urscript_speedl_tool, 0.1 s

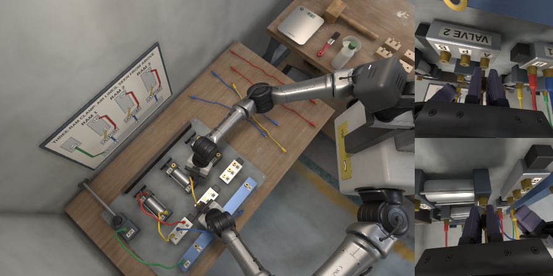R -53 1065 166, -26 82 -52, 89 0 -45, 12. L -22 1083 51, -43 82 38, -66 0 -75, 12. Base. Camera 1170, 0 95 31, 100 0 0

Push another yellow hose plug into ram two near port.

speedl(in_tool([0.019, 0.002, 0.032, 0.00, 0.00, 0.00]), a=5) # right
rq_move(255) # right
speedl(in_tool([0.017, 0.000, 0.025, 0.00, 0.00, 0.00]), a=5) # left
rq_move(254) # left
set_base([0.000, 0.000, 0.00])
